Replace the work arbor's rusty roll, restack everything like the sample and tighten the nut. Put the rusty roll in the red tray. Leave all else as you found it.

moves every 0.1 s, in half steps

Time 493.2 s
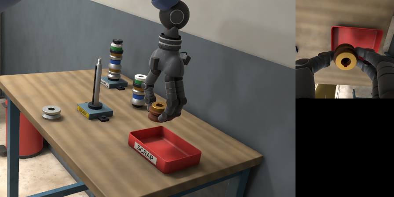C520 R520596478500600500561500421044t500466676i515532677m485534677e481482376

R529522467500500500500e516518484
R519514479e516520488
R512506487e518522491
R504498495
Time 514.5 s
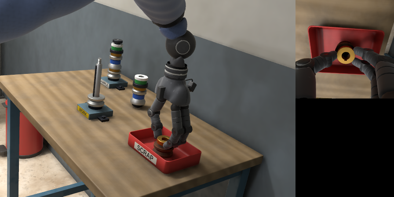C520 R525611473500600500561500421036t500471676i515530678m485529678e489493372

R496456501t500512496i500489497m500490497
R489446509
R479442521t500514496i500488497m500489497
R463444537
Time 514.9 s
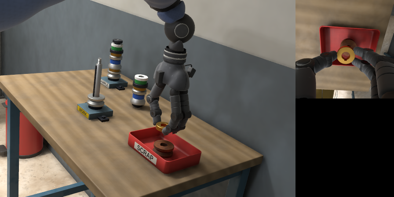C520 R523600476500600500561500421035t500471676i515530678m485529678e486489372

R448444551t500515495i500487496m500488497
R439442560
R435440566e471472552
R433440567e469472553
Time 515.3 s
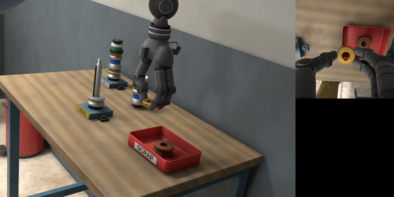C520 R510589488500600500561500421035t500471676i515530678m485529678e481482381

R433440565e469474553
R434442563e469476553
R433442567e462474555
R432444569e443460560
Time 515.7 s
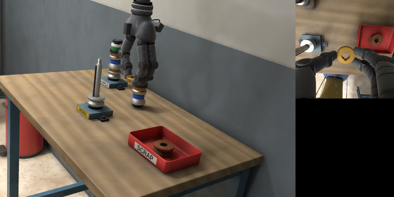C520 R497577502500600500561500421035t500471676i515529678m485529678e473476392

R430448568e441460561
R428452570e450474560
R427460571e460488561
R432470571e466496561
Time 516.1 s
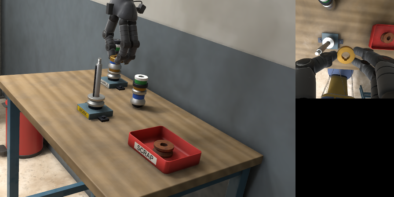C520 R482568517500600500561499421035t500471676i515529678m485529678e461469405

R430482568e471502560
R437492560e477506554
R449500549e482508545
R466508533502502501500e492512531
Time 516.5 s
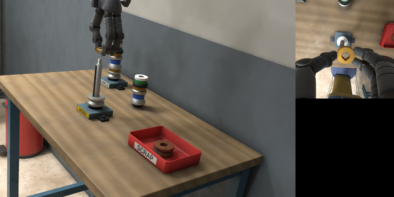C520 R470568529500600499561499421035t500471676i515529678m485529678e455469416

R479520519
R489526507
R495528503
R497524501
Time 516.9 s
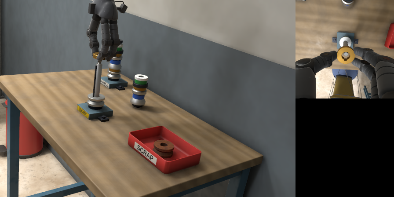C520 R469573530500600500560500420035t500471676i515529678m485529678e457471418

R497520501
R498512499
hold
hold
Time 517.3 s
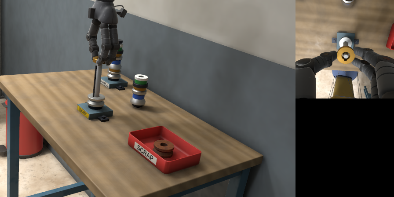C520 R469576530500600500560500420035t500471676i515529678m485529678e458473418

hold
R496500501
R497504501
R497508501
R497508501
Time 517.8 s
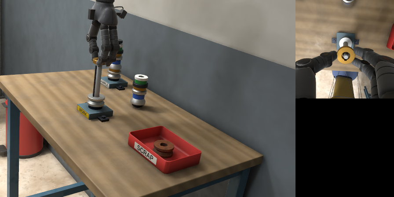C520 R469577530500600500560500420035t500471676i515529678m485529678e459474418

R496508499
R498506499
R497508501
R497508501
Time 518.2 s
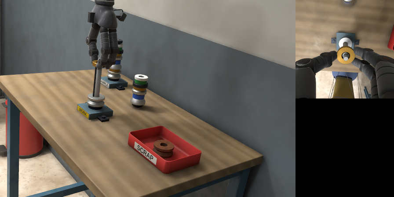C520 R469579530500600500560500420035t500471676i515530678m485529678e460475418

R497506501
R497500501
hold
hold
R497502501
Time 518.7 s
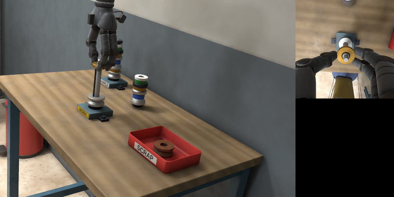C520 R469581530500600500560500420035t500471676i515530678m485529678e460475418

R497510501
R497522501
R497532501
R497542501
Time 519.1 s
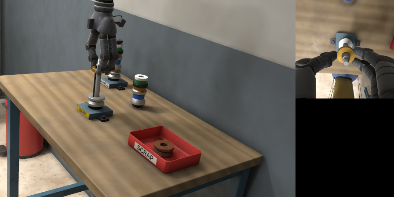C520 R469585530500600500560500420035t500471676i515530678m485529678e462478419

R497546501
R497546501
R497546501
R497544501
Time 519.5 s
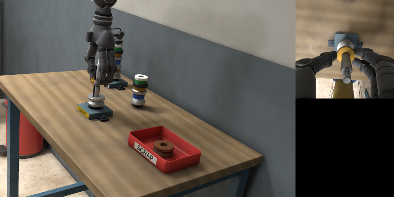C520 R469595530500600500560500420035t500471676i515530678m485529678e466483420

R497538501
R497528501
R497520501
R497514501
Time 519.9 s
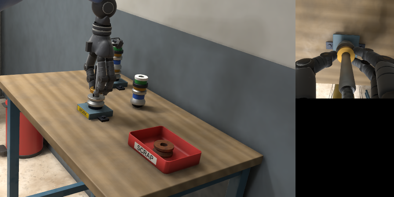C520 R469602530500600500560500420035t500472676i515530678m485529678e469487421

R497510501
hold
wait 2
Rt500507498i500493498m500494498
R497498501t500499500i500499500m500499500
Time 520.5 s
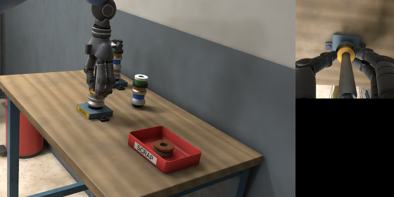C520 R469604530500600500560500420036t500471676i515530678m485529678e470487421

Rt500498500i500501500m500501500
R497496501t500498500i500503500m500503500
Rt500497500i500504500m500504500
R496494501t500492500i500508500m500508500
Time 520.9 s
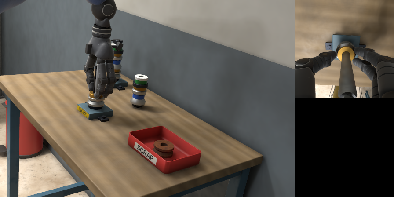C520 R469603530500600500560500420043t500468676i515533678m485533678e469487421

R496488501t500484500i500514500m500515500
R499482502
R506482506
R517488514500498500500m500503500
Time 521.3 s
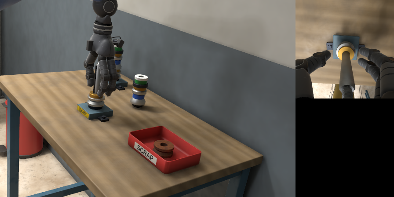C520 R470601531500600500560500420070t500453676i515546678m485546678e469486421

R533496527
R546504540498496499500
R555514547
R558522548
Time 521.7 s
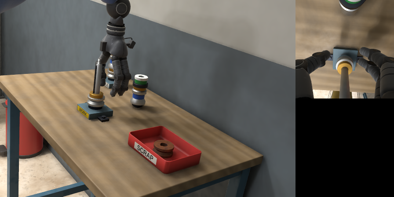C520 R480603539499600499562500422071t500453676i515546678m485546678e466489429

R558528541
R553530538
R538526527
R524514518
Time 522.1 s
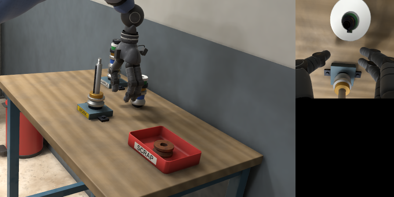C520 R491609546499600499562500422071t500453676i515546678m485546678e465497438

R508504507
hold
R498498499
hold
R499498502
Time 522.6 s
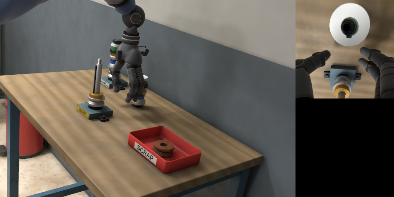C520 R491609547500600500562500422071t500453676i515546678m485546678e465498439

R506502508
R514506515
R526510525
R536514532
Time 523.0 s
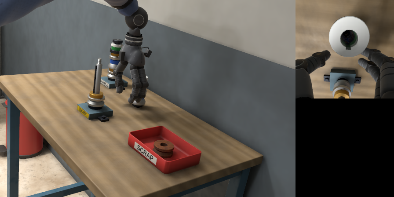C520 R495611550500600500562500422071t500453676i515546678m485546678e463500443

R537516535
R536518532
R526516525e496546532
R514518515e505544523
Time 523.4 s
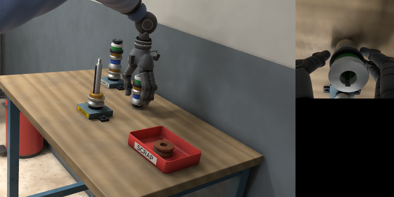C520 R502615557499600500562500422071t500453676i515546678m485546678e461508452

R511518506
R505516504
R501508503
R497500501
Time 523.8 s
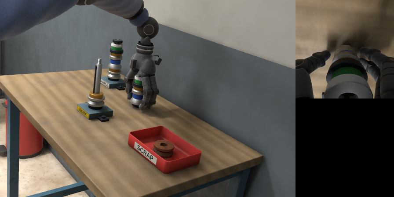C520 R504619558499600500562500422071t500453676i515546678m485546678e462512454

hold
hold
Rt500504500i500496500m500496500
Rt500512500i500488500m500488500
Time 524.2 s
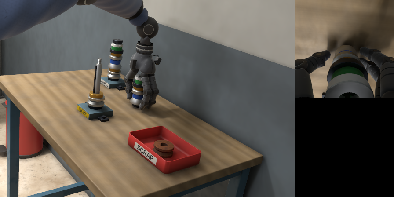C520 R504618558500600500562500422070t500453676i515546678m485546678e462512454

R496496499i500488500m500488500
Rt500512500i500488500m500488500
Rt500501500i500498500m500499500
R498498499t500506499i500495499m500496499
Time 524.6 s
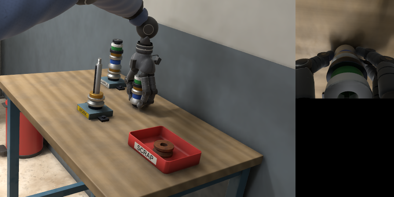C520 R504618558500600500562500422047t500465676i515535678m485535678e462512453

Rt500514496i500490497m500490497
Rt500519494i500486496m500486496
Ri500486496
Rt500520494i500483496m500483496
hold
R499496497
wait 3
R496492499
R496488499
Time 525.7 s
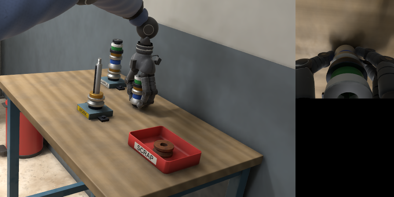C520 R504618557500600500562500422045t500466676i515534678m485534678e462512453

R498482499
R498474499
R497462497
R493454496
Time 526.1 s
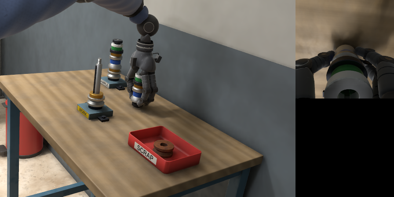C520 R504616557500600500562500422045t500466676i515534678m485534678e461510453

R485442489
R476438482
R472432476
R469434473
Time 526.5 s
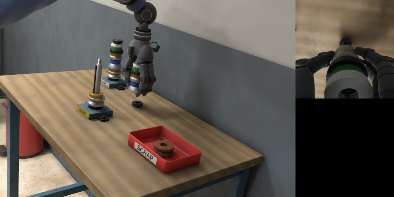C520 R500605554500600500562500422045t500466676i515534678m485534678e460502448

R464430474
R465430472500500500500
R462430473
R465430472
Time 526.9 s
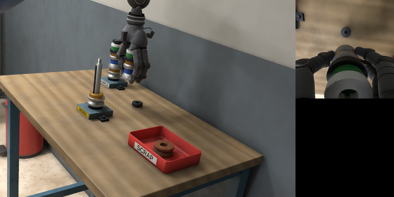C520 R493592549501600500562500422045t500466676i515534678m485534678e459491440

R462430473
R462430473
R461432471
R462434469e475454473
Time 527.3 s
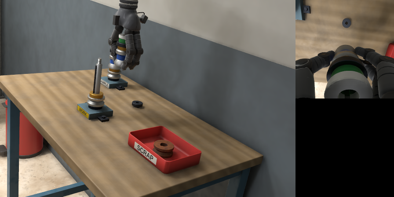C520 R486579543500600500562500422045t500466676i515533678m485534678e457482433

R459438470e473454473
R459442470e479462473
R463454472e489474476
R464466474e495480477
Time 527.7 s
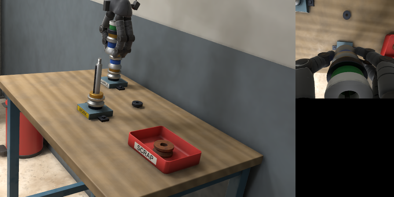C520 R478569537501600500562500422045t500466676i515534678m485534678e453473425

R467480477e500488481
R471488480e504492482
R471496480e505496483
R471500480e507498485
